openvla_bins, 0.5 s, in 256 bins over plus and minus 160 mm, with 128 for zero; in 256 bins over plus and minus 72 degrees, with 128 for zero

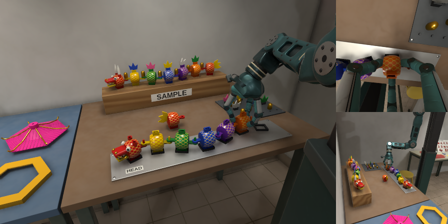R 257 24 663, 5 88 47, 99 1 -11, 44, tips 0 -32 152, 27 15 152, -25 15 152. Base. Camera 1187, -5 -88 -47

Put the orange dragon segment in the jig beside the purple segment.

128 130 129 128 128 128 53 128 119 130 135 136 132 123 134 131 128 128 128
